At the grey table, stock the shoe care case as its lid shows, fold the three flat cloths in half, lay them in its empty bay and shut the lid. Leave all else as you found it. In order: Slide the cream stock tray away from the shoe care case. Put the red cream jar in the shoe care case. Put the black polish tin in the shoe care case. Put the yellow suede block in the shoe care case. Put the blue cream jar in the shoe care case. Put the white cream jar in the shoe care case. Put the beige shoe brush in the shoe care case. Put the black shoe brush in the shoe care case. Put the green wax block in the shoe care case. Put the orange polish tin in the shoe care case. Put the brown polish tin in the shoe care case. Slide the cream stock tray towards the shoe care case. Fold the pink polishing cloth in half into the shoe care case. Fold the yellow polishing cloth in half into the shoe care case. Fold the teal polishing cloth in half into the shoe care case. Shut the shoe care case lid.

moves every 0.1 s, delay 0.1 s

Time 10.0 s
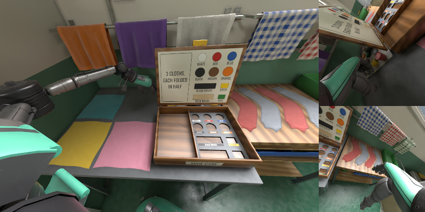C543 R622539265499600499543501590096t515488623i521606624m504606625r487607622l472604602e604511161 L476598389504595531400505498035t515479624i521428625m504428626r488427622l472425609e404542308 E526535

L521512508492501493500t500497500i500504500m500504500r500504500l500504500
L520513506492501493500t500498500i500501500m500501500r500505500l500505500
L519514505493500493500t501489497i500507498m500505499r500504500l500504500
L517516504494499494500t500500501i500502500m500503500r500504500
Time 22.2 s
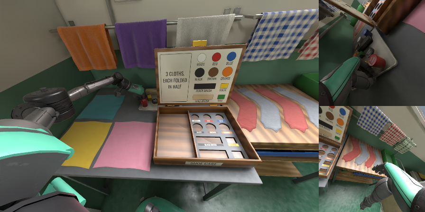C543 R622539265499600499543501590096t515488623i521606624m504606625r487607622l472604602e604511161 L459618397503597523400503499000t515458623i521446625m504445625r488452621l473448609e413551312 E526535

L479504503501500501500t502493497m501507496r500501500
L478504502501500501500t502492497i500507497m501508496
L478504502501499501500t502491497
L477504502501499501500i499509496m500509495
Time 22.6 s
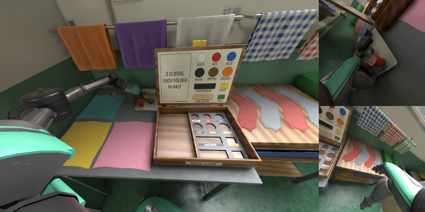C543 R622539265499600499543501590096t515488623i521606624m504606625r487607622l472604602e604511161 L452617398502597525400503500000t515457622i521446625m504445625r488452621l473448609e411551312 E526535

L477504502t501493498r500499500
L478504502501500501500t502494498
L478504503501499501500t502498500i500506498m501508496
L479504502501499501500
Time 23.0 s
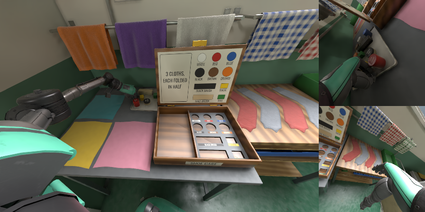C543 R622539265499600499543501590096t515488623i521606624m504606625r487607622l472604602e604511161 L445617399502596526400502500000t514456623i521446625m504445625r488452621l473448609e410551311 E526535

L481504502501499501500
L485504501
L489504501
hold
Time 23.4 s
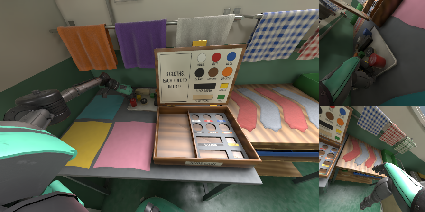C543 R622539265499600499543501590096t515488623i521606624m504606625r487607622l472604602e604511161 L440617399502596527400502499000t515457623i522446625m505445625r488451621l473448609e410551310 E526535

Lt502495498i499507497m500509495r500501500
Lt502494498i499508497
L494504501
L491504501t502494498
L488504500m500510495r500499500
L486504500t502495498
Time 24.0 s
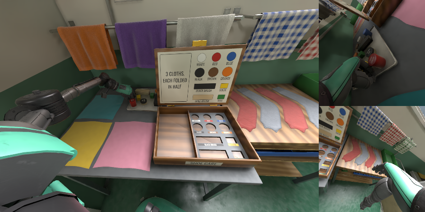C543 R622539265499600499543501590096t515488623i521606624m504606625r487607622l472604602e604511161 L439617400502596527400502499000t515456623i521446625m505445625r488452621l473448609e410551310 E526535

L483504500500499501500
L481504499e496496498
L481504499501499501500m500510494r500501499
L482504500
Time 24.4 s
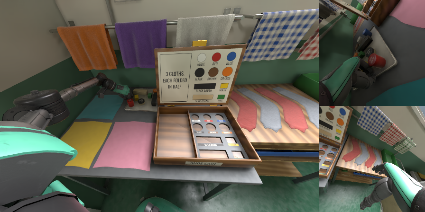C543 R622539265499600499543501590096t515488623i521606624m504606625r487607622l472604602e604511161 L435617399502596527400502499000t515457623i521446625m505445625r488451621l473448609e409550310 E526535

L482504500500499502500
L481504499t502495498i499507497m501508495
L482504499t501500500i500503499m500505498r500499501
L484504499500499501500
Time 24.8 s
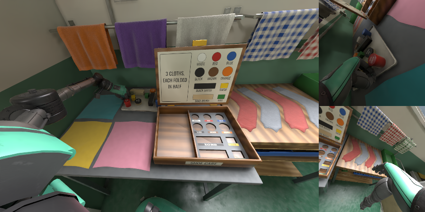C543 R622539265499600499543501590096t515488623i521606624m504606625r487607622l472604602e604511161 L429617399500596528400501499000t515457623i521446625m504446624r488453620l473448609e408550309 E526535

L487504500
Lt501500500m501504498
hold
L494504500500499501500t501497499m500502500
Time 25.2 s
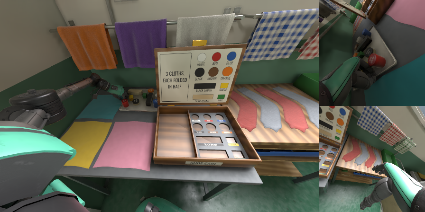C543 R622539265499600499543501590096t515488623i521606624m504606625r487607622l472604602e604511161 L426617399500596528400501498000t515458623i521446625m504445625r488451621l473448609e408550309 E526535

hold
hold
L499501501500500500500t500499500
hold
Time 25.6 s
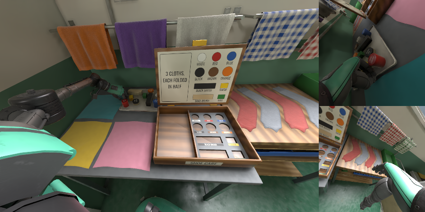C543 R622539265499600499543501590096t515488623i521606624m504606625r487607622l472604602e604511161 L426617399500596528400501498000t515457623i521445626m504444626r488451621l473448609e407550309 E526535

hold
L498501500m501503499l500501500
L500500500500500500500t501498499
hold
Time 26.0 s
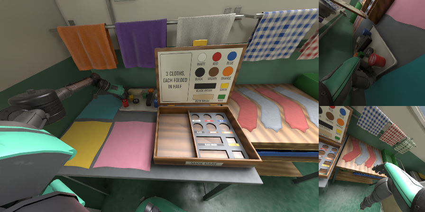C543 R622539265499600499543501590096t515488623i521606624m504606625r487607622l472604602e604511161 L427617399500596528400501498000t515457623i522446625m504446625r488451621l473449609e407550309 E526535

Lt501497499i499504499
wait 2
Lt500499500i500502500m500501500
Lt500501500i501500500m500499500
Lt500501500i500499500r500499500l500499500
Lt500502500i500498499m500498500r500498500l500498500
Lt500503500i500497499m500497500r500497500l500497500
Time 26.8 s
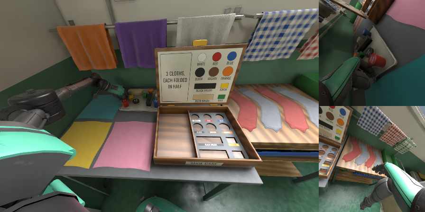C543 R622539265499600499543501590096t515488623i521606624m504606625r487607622l472604602e604511161 L427617399500596528400501498000t515458623i521445626m504446625r488451621l473449609e407550309 E526535

Lt500504500i500496500m500496500r500496500l500496500
Lt500506501i500495500m500494500r500491500l500492500
Lt500506501i500495500r500491500
Li500496500r500492500l500493500
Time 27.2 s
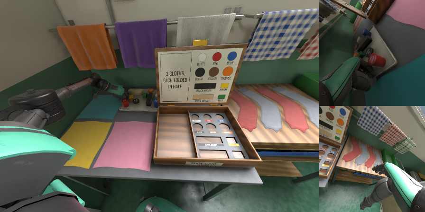C543 R622539265499600499543501590096t515488623i521606624m504606625r487607622l472604602e604511161 L427617399500596528400501498008t515463623i521441625m504441625r488444621l473443609e408550309 E526535

Ll500495500
Lt500502500i500500501
hold
hold
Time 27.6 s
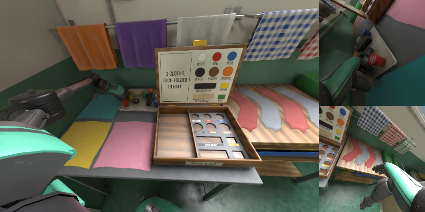C543 R622539265499600499543501590096t515488623i521606624m504606625r487607622l472604602e604511161 L427617399500596528400501498013t515467624i521439626m504439625r488439621l473437609e408550309 E526535

hold
Li500500499
hold
hold
L499500500500499501500
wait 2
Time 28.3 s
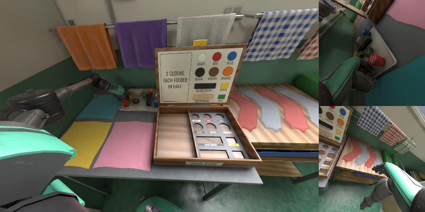C543 R622539265499600499543501590096t515488623i521606624m504606625r487607622l472604602e604511161 L426617398499596528400500498014t515468624i521439625m504439625r488438621l473436609e407550309 E526535

hold
L498496500t500501500i500499500m500499500r500499500l500499500
L495490500499499499500t500502500i500497500m500498500r500497500l500498500
L496482500l500498500
L498476500499498499500t500504500i500496500m500496500r500496500l500496500
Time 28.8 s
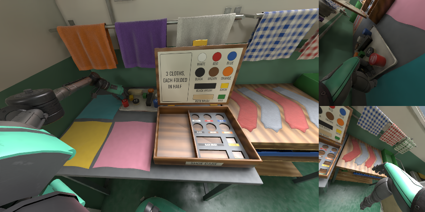C543 R622539265499600499543501590096t515488623i521606624m504606625r487607622l472604602e604511161 L425615398500596527400500497015t515468624i521438625m504438625r488438621l473436609e407549308 E526535

L500476500498496499500
L501480500496493499500t500504500i500497500m500496500r500497500l500496500
L501483498494490498500t500505500i500495500m500495500r500495500l500495500
L503484496493488498500t500503500i500497500m500497500r500497500l500497500
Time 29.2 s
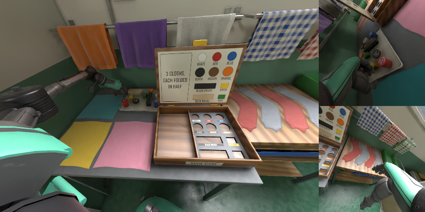C543 R622539265499600499543501590096t515488623i521606624m504606625r487607622l472604602e604511161 L425606399499597524400502491023t515472624i521434625m504434625r488434621l473432609e404546307 E526535

L504485494493487498500t500507500i500493500m500493500r500493500l500493500
L506486492493487498500t500503500i500497500m500497500r500497500l500497500
L507487490493487498500t500508500i500493500m500493500r500492500l500492500
L508488489493487498500t500503500i500498500m500498500r500498500l500498500
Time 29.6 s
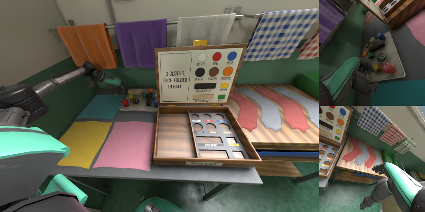C543 R622539265499600499543501590096t515488623i521606624m504606625r487607622l472604602e604511161 L427600396499599514404503472036t515478624i521428625m504427625r488427621l473425609e400543304 E526535

L509491487493487498500t501508500i500493500m500493500r500493500l500493500
L510494486493487498500t501503500i500498500m500498500r500498500l500498500
L509496487494490499500t500507500i500493500m500493500r500493500l500493500
L506498490496493499500t500506500i500494500m500494500r500494500l500494500
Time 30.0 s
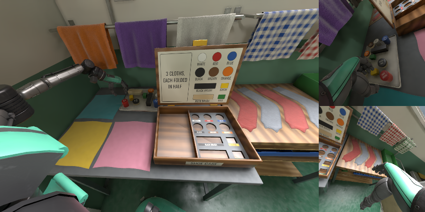C543 R622539265499600499543501590096t515488623i521606624m504606625r487607622l472604602e604511161 L431596390500600504411501454048t515484624i521422625m504422625r487421621l472419610e394540299 E526535

L503499495498496499500l500495500
L501500498
hold
hold
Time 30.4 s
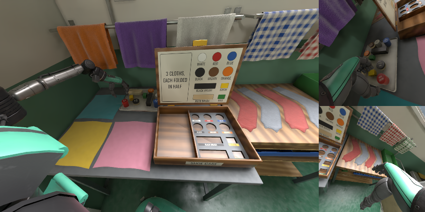C543 R622539265499600499543501590096t515488623i521606624m504606625r487607622l472604602e604511161 L433596387500600500415500448059t515490624i521416625m504416625r487416621l472413610e393539297 E526535

hold
Lt500503501i499496501m500505499r500501500
Lt500509501i497489501m500518490r500515496l501506500
Lt500516500i495483500m501537468r501537478l504532494
Lt500518499i495483498m502534459r502540458l507547473
Lt500513498m502520462r503528455l506539454
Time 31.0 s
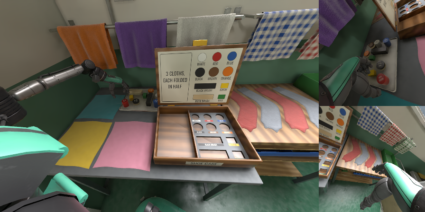C543 R622539265499600499543501590096t515488623i521606624m504606625r487607622l472604602e604511161 L433596387500600500414500448063t515499625i519405626m504436614r487433616l474424610e393539297 E526535

Lr502510470l503517460
Lm500501491l500501476
Lt500501500m500500496l500499494
Lm500500498r500500498l501500498
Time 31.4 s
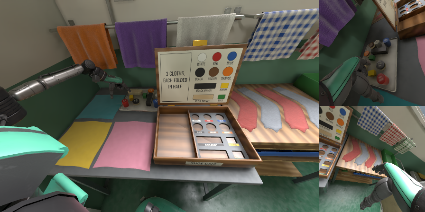C543 R622539265499600499543501590096t515488623i521606624m504606625r487607622l472604602e604511161 L433596387500600500414500448071t515511623i515395624m506456576r490461571l479462564e393539297 E526535

Lr500499496l500499498
L500500500t500498500i500501500
L500502500l500500499
L500505500t500497501i500504501r500500499l500500499
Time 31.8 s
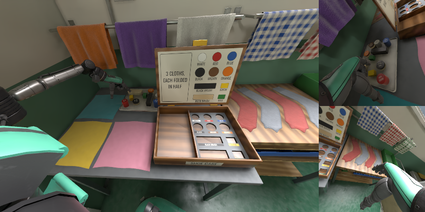C543 R622539265499600499543501590096t515488623i521606624m504606625r487607622l472604602e604511161 L433596387500600500414500448071t515512623i515395624m506456574r490460567l479461560e393539297 E526535

L500508500t500497501
L501510500500501500500t500494502i499506502
L501510499t500490502i499510502m500500499r500500499l500500499
L501510499500501500500t500496500i500506500m500501500l501500500
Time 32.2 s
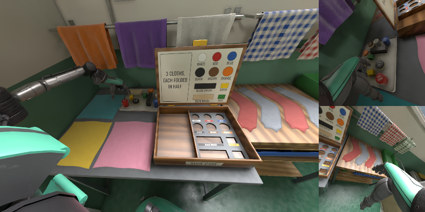C543 R622539265499600499543501590096t515488623i521606624m504606625r487607622l472604602e604511161 L433599387500600500414500449065t515508624i515399625m506456574r490460566l479461559e393540297 E526535

L500510499t500498499m500500501l500500501
L500510500500501500500t500500499i500500499m500500501l500500501
L500510500t500497500i500504500
L501510500500501500500t500495500i500506500
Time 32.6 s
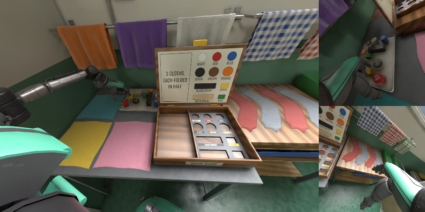C543 R622539265499600499543501590096t515488623i521606624m504606625r487607622l472604602e604511161 L433603387500600500413500450056t515502624i515406625m506457575r490460566l479461560e394541298 E526535

L501510500
L501510500500501500500t500492500i500505500
L501510499500501500500t500496500i500505500
L501509499500501501500t500496500i500505500
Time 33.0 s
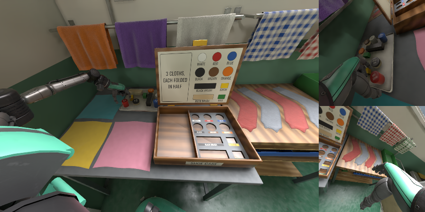C543 R622539265499600499543501590096t515488623i521606624m504606625r487607622l472604602e604511161 L433608387500600500413500451047t515497625i515412625m506456575r490460566l479461560e395542299 E526535

L501507500t500496500i500505500
L500504500500501500500
L500502500t500496500
Lt500497500
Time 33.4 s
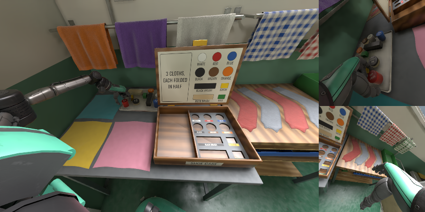C543 R622539265499600499543501590096t515488623i521606624m504606625r487607622l472604602e604511161 L433611387500600500412499452039t515491625i515418625m506456575r490460566l479461560e395543299 E526535

Lt500499500i500503500m500500499
Lt500494500i500508500m500500498r500500499l500500498
L500499499502500501500t500497500i500501500m500500499r500500501l501500500
L501499499505500503500t500496500i500503500r499500500
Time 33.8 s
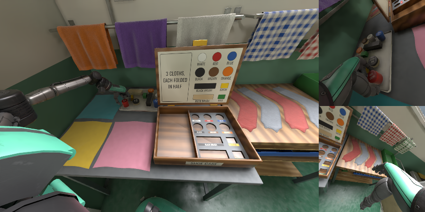C543 R622539265499600499543501590096t515488623i521606624m504606625r487607622l472604602e604511161 L434611387500600500412500453034t515488625i515421625m506456574r490460566l479461560e395543299 E526535

L501500498508500504500t500499500i500498500m500500501r500500501l500500501
L501500497510500505500
L501500497510500505500t500499500i500499500
L501500498510500505500i500501500
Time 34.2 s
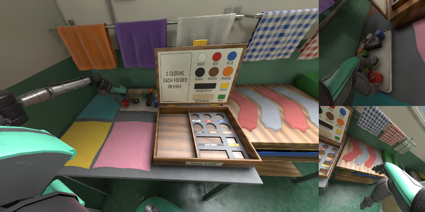C543 R622539265499600499543501590096t515488623i521606624m504606625r487607622l472604602e604511161 L434611387494599510412500453031t515485625i515422625m506456574r490460566l479461560e392542296 E526535

L501500498508500504500t500499500i500501500
L501500499505500502500
hold
hold
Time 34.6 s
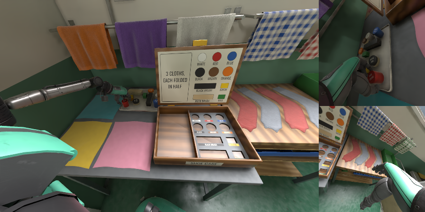C543 R622539265499600499543501590096t515488623i521606624m504606625r487607622l472604602e604511161 L434611386489597522412500453030t515484625i515423625m506456574r490460566l478461560e389540293 E526535

hold
Lt500495500i500505500
hold
Lt500495500i500505500
Lt500495500i500505500
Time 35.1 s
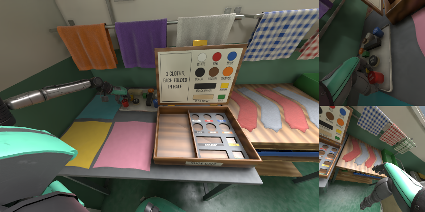C543 R622539265499600499543501590096t515488623i521606624m504606625r487607622l472604602e604511161 L434611386489597522412500453023t515480625i515427626m506456574r490460566l478461560e389540292 E526535

Lt500500499i500501500
Lt500493499i500507499m500500499r500500499l500500499
Lt501486497i502514497m500500497r500500497l501500497
Lt501479495i502520494
Lm500500497r500500497
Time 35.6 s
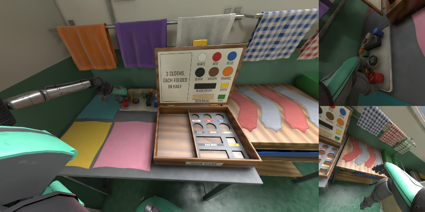C543 R622539265499600499543501590096t515488623i521606624m504606625r487607622l472604602e604511161 L434611386489597522412500453021t515479624i515428626m506456573r490460565l479461559e389540292 E526535

Lt501479495i502520494m500500497r500500497l501500497
Li503520495m500500497
Lm500500497r500500497
Lm500500497r500500497l500500498
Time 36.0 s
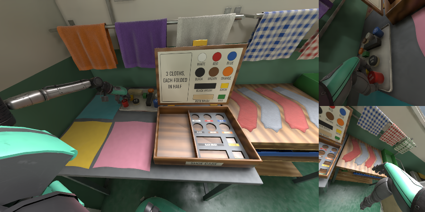C543 R622539265499600499543501590096t515488623i521606624m504606625r487607622l472604602e604511161 L434611386489597522412500453020t515478624i515429625m506456569r491460561l479461555e389540292 E526535

hold
Lm500500497r500499497l500499498
L500495499
L500486499
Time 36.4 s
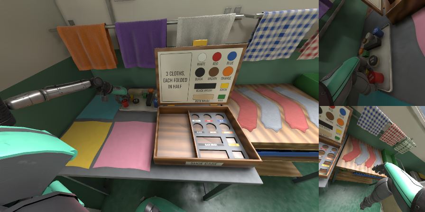C543 R622539265499600499543501590096t515488623i521606624m504606625r487607622l472604602e604511161 L434611386489597522412500453020t515478624i515429625m506456566r491460558l479461553e389540292 E526535

L501477497m500499498r499499499l500499499
L503472494499500501500
L507472490499501501500
L511477484500502500500r500499499l500499499
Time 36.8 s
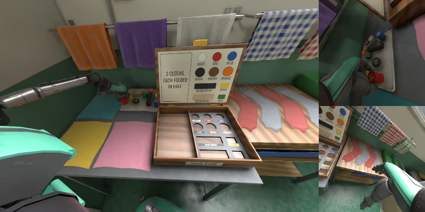C543 R622539265499600499543501590096t515488623i521606624m504606625r487607622l472604602e604511161 L435603385488597521412500453021t515478624i515429625m506456563r490459557l479459552e388538290 E526535

L516482478500502500500
L520485471500502500500
L524487466500503500500
L528488463499503500500
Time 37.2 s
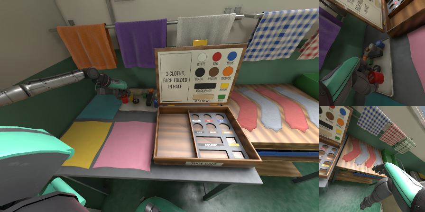C543 R622539265499600499543501590096t515488623i521606624m504606625r487607622l472604602e604511161 L441595376489597522411500455021t515478624i515429625m506455563r490458556l478458551e385535285 E526535

L531490463499503500500e494498489
L533492464499503500500e495501492
L534494467499503499500
L535495472500503499500
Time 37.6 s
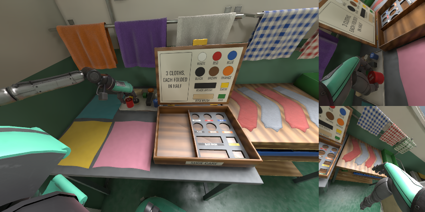C543 R622538265499600499543501590096t515488623i521606624m504606625r487607622l472604602e604510161 L454590360489597522409499459021t515478624i515429625m506455563r490458556l478458551e382533280 E526535

L535498477500503500500
L535498483499503500500
L535499487499503500500
L537500489500504500500
